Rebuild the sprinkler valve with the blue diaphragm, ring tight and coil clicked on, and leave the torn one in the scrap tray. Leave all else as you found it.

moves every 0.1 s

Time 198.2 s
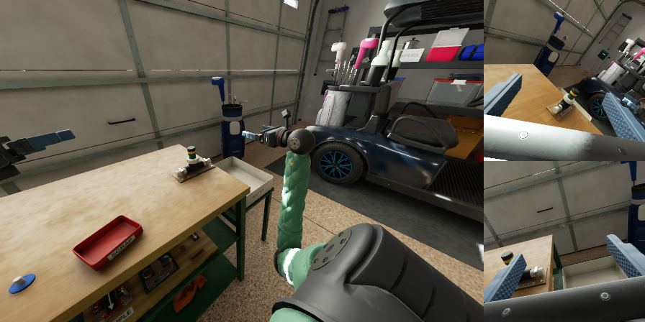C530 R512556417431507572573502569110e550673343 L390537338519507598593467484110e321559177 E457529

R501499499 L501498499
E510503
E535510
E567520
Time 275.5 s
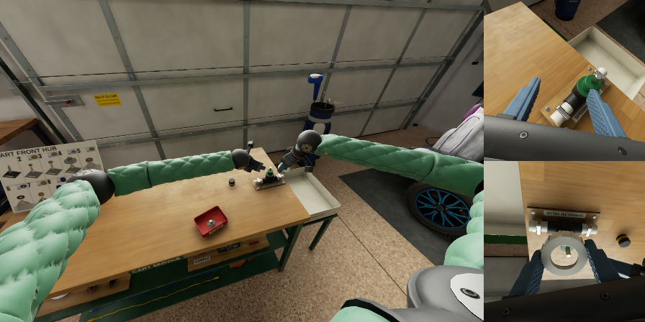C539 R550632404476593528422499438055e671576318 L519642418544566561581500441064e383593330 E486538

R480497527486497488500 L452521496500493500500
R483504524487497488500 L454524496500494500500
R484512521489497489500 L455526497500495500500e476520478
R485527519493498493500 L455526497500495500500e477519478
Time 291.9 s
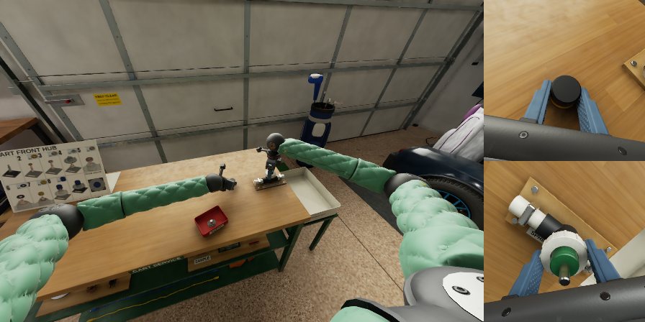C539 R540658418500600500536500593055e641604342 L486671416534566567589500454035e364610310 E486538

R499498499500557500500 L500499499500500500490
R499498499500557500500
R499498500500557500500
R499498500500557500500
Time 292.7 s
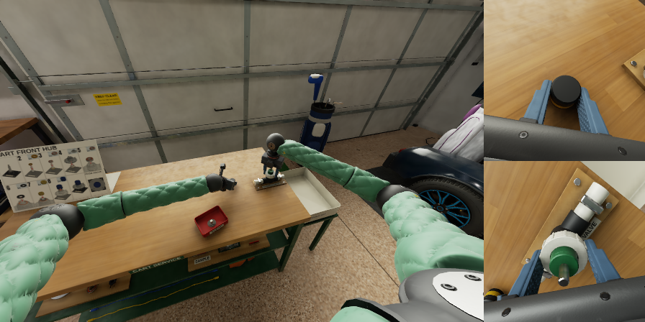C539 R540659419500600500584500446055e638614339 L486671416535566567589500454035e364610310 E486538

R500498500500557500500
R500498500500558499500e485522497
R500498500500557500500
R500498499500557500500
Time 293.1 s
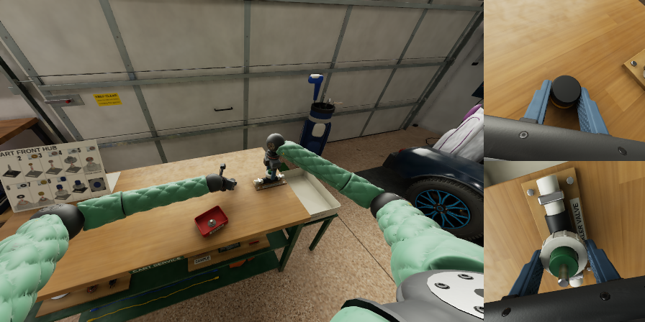C539 R540659419500600500516500401055e634622336 L486671416535566567589500454035e364610310 E486538

R500498499500553500511
R500498499500534500500
hold
hold
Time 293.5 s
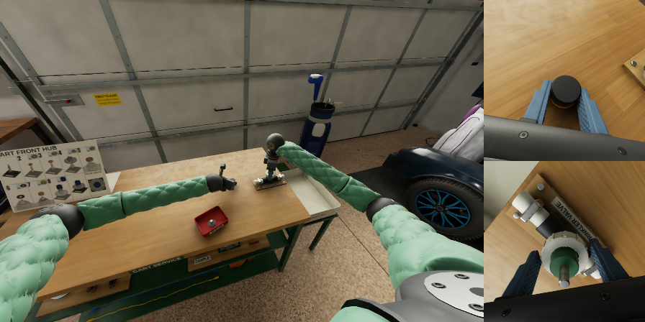C539 R540659419500600500476500403066e632627334 L486671416534566567589500454035e364610310 E486538

R499498499500496500500
R499499499500477500500
R499498499500455500500
R500498499500444500500
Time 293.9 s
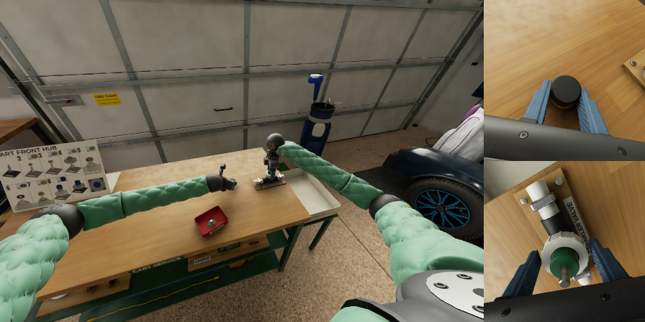C539 R540659419500600500519500402066e633624335 L486671416535566567589500454035e364610310 E486538

R499498498500442500500
R500498499500444500500
R499498499500444500500
R499499499500443500500
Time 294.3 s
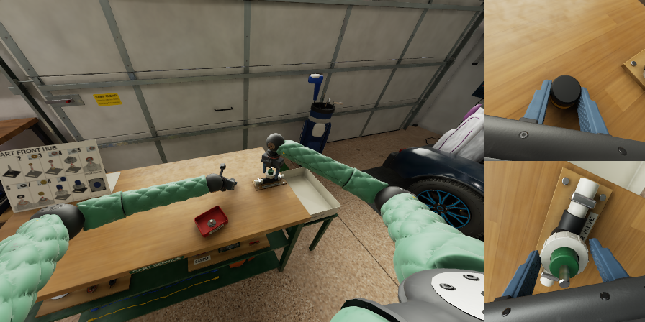C539 R540659419500600500579500438066e637616338 L486671416535566567589500454035e364610310 E486538

R499498499500442500500
R499498499500442500500
R500497498500442500500 L499499498
R500498499500443500500
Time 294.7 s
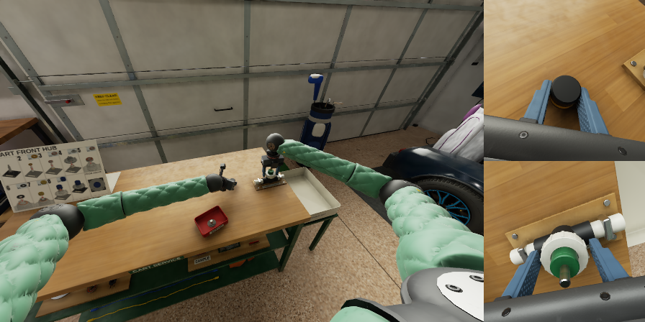C539 R540659419500600500596500528066e639610340 L486671416535566567589500454035e364610310 E486538

R500498499500442500500
R499498499500443501500
R499498499500443501500
R499498499500442500500
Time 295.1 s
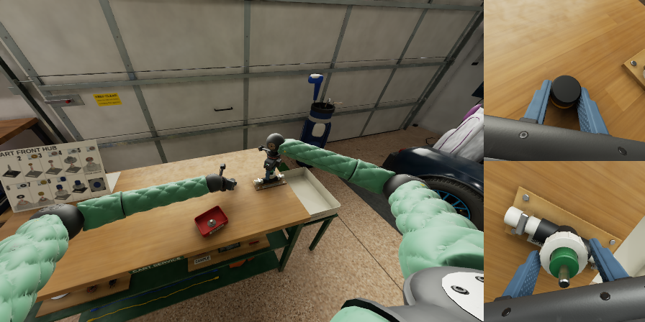C539 R540659419500600500544500590066e641605342 L486671416534566567589500454035e364610310 E486538

R499498498500442500500
R500498499500443500500
R500498499500442500500
R499498499500442500500
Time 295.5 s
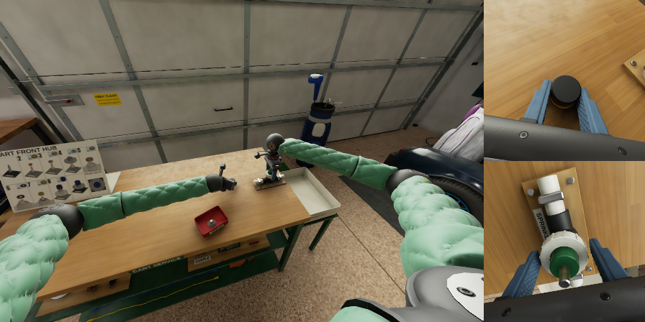C539 R540659419500600500462500593066e642600343 L486671416534566567589500454035e364610310 E486538

R499498499500442500500
R499498498500443500500
R500498499500447500500
R500498499500466500500
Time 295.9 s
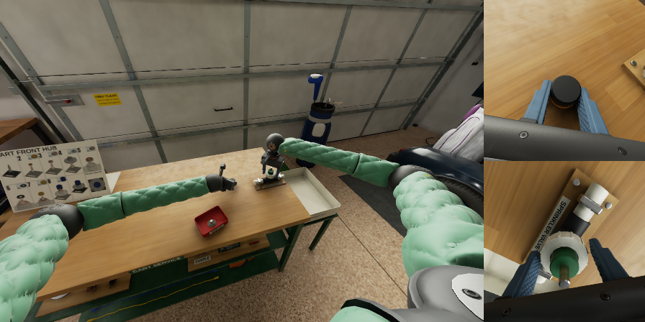C539 R540659419500600500411500546066e642596344 L486671416535566567589500454035e364610310 E486538

hold
hold
R499498499500500500478
hold
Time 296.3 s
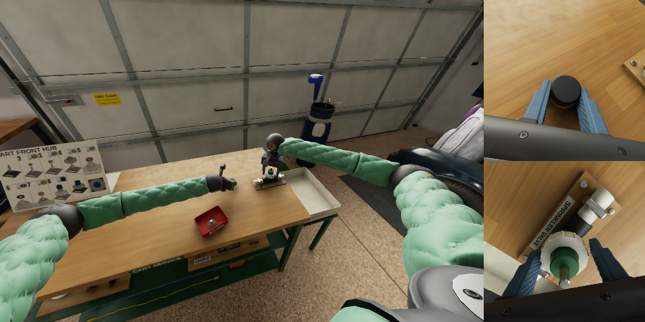C539 R540659419500600500406500535062e642596344 L486671416535566567589500454035e364610310 E486538

hold
hold
R499498499500504500500
R499498499500524500500
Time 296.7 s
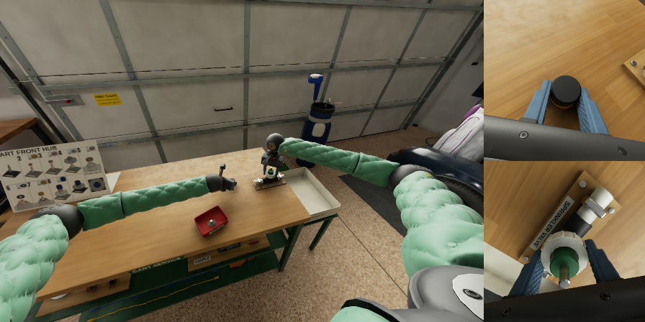C539 R540659419500600500408500540055e642596344 L486671416534566567589500454035e364610310 E486538

R499498499500545500500
R499498499500555500500
R499498499500557500500
R499498499500557500500
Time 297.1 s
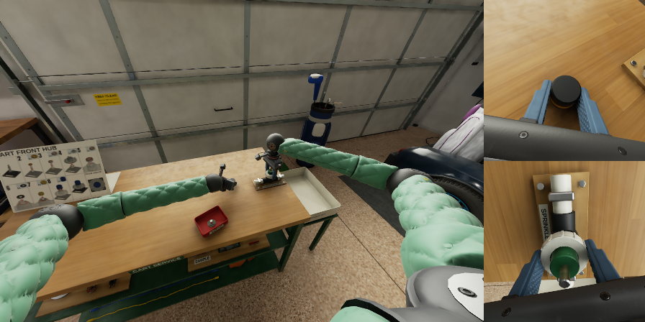C539 R540659419500600500464500593055e642599343 L486671416535566567589500454035e364610310 E486538

R499498499500557500500
R499498499500558500500
R499498499500557500500
R499498499500557500500
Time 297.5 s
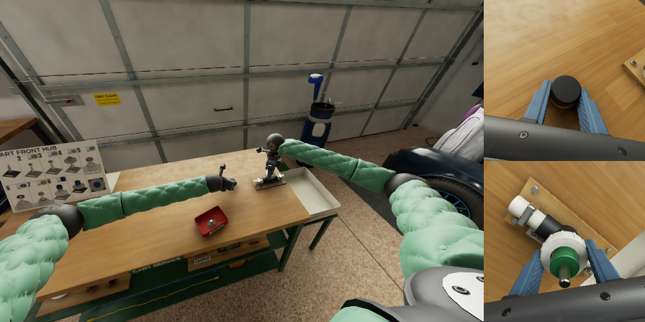C539 R540659418500600500546500589055e641604342 L486671416535566567589500454035e364610310 E486538

R499498499500558500500
R499498499500557500500
R499498499500557500500
R499498499500558500500
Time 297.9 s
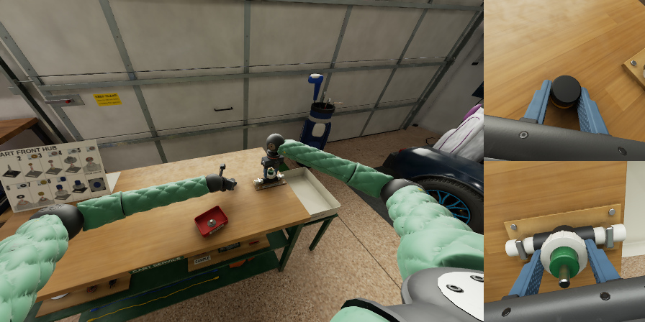C539 R540659418500600500597500526055e640609340 L486671416535566567589500454035e364610310 E486538

R499498499500557500500
R499498499500557500500
R499498499500557500500
R499498499500558500500
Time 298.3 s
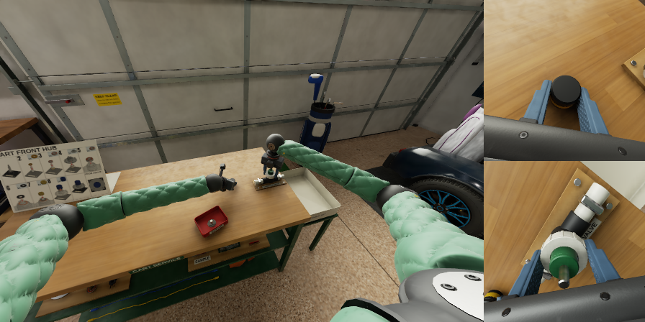C539 R540659418500600500585500447055e638615338 L486671416535566567589500454035e364610310 E486538

R499498499500557500500
R500498499500558500500
R500498499500558500500
R500498499500557500500
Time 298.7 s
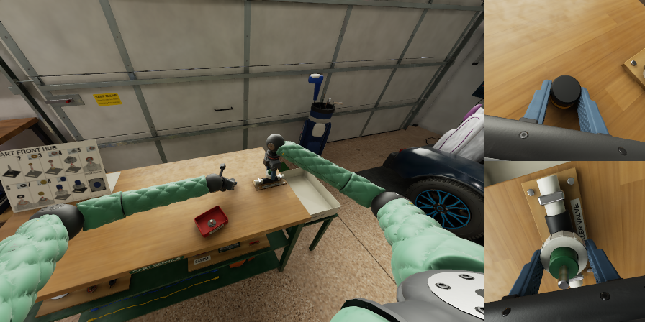C539 R540659418500600500517500401055e635621336 L486671416535566567589500454035e364610310 E486538

R499498499500555500500
R499498499500535500500
R499499499500518500500
hold
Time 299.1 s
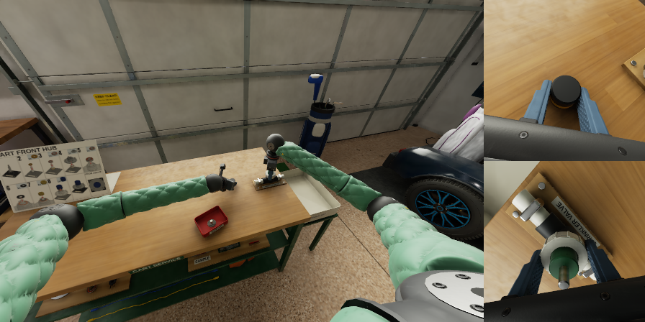C539 R540659419500600500478500402056e632626335 L486671416534566567589500454035e364610310 E486538

hold
R500499499500503500515
hold
hold
hold
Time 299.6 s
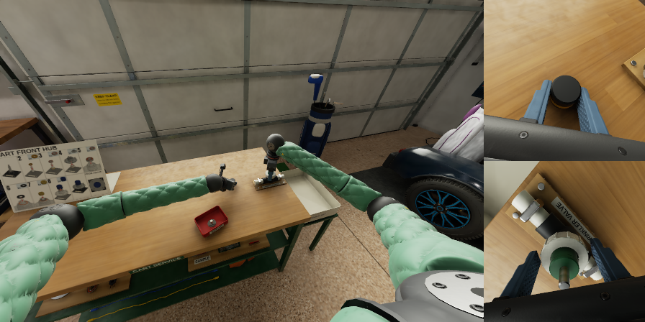C539 R540659419500600500477500403069e632626335 L486671416535566567589500454035e364610310 E486538

R499495499500501500510 L501497499
R501483496 L507490500
R504470492 L515481501
R509464486503499501500 L526473501499502501500
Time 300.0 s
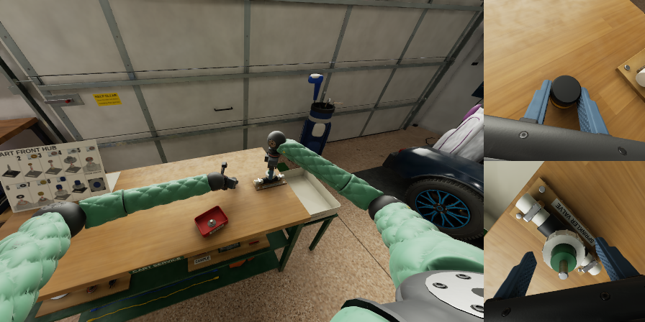C539 R541653417500600500476500403080e634624335 L489668417534566567589500454035e366608312 E486538

R512466481506498503500 L537469500496505503500
R513472480510496505500 L542467501495506504500e532473534
R512478481513493506500 L544467501494506504500e535473533
R512481481514492507500 L543470501494506504500
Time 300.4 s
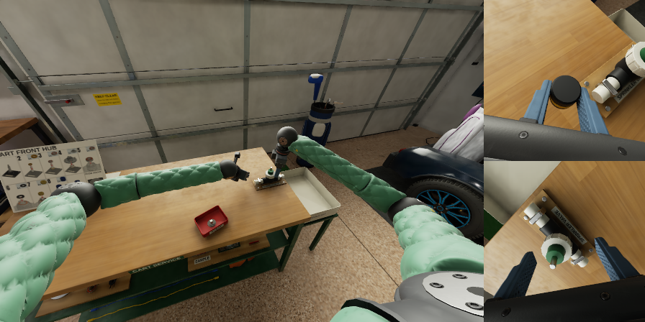C539 R546643411494599511480510402080e646619327 L503657418536571561586501448035e376597324 E486538

R513481480515493507500 L543469501494506504500
R515483477515493507500 L543470501494506503500
R516483475515493507500 L543471501494506504500
R517483473514493508500 L544473501494507504500
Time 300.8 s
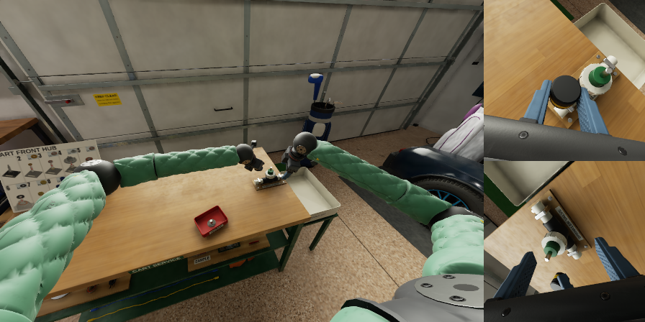C539 R553635401481592533490532406080e664610311 L524644419537579549580500440035e391585336 E486538

R517483473514493507500 L543476501494507504500
R515485476513494506500 L532486501
R512486480511494505500 L521496501499502501500
R510488482509495505500 L512503500
